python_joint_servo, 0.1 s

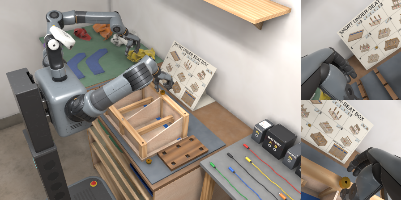R joints 131 63 -125 126 74 -52 97, 564 -96 229, -2 0 -100, 99 -11 -2, 42, tips 17 18 124, 26 76 124, 6 76 125, -13 41 66. L joints 121 89 -116 97 -83 52 -149, 600 276 275, 0 -1 -100, -100 -2 0, 54, tips 17 13 122, 24 -58 126, 6 -57 124, -12 -33 68. Torso joints 648. Base. Camera -204 -1165 1196, 42 66 -62, 84 -54 1
right.servo_j([2.293, 1.094, -2.188, 2.193, 1.299, -0.912, 1.700])
right.gripper.move(0.042)
right.move_thumb(0.017, 0.018, 0.124)
right.move_index(0.026, 0.076, 0.124)
right.move_middle(0.006, 0.076, 0.125)
right.move_ring(-0.013, 0.041, 0.066)
left.servo_j([2.105, 1.550, -2.030, 1.696, -1.446, 0.899, -2.593])
left.gripper.move(0.054)
left.move_thumb(0.017, 0.013, 0.122)
left.move_index(0.024, -0.058, 0.126)
left.move_middle(0.006, -0.057, 0.124)
left.move_ring(-0.012, -0.033, 0.068)
torso.move(0.648)
base.move(0.000, 0.000, 0.000)

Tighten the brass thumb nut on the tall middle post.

right.servo_j([2.232, 1.226, -2.175, 2.190, 1.330, -0.659, 1.178])
right.move_index(0.026, 0.075, 0.124)
right.move_middle(0.006, 0.076, 0.124)
left.servo_j([2.103, 1.551, -2.031, 1.696, -1.447, 0.897, -2.594])
left.move_index(0.024, -0.057, 0.126)
left.move_middle(0.006, -0.058, 0.124)
left.move_ring(-0.013, -0.034, 0.068)
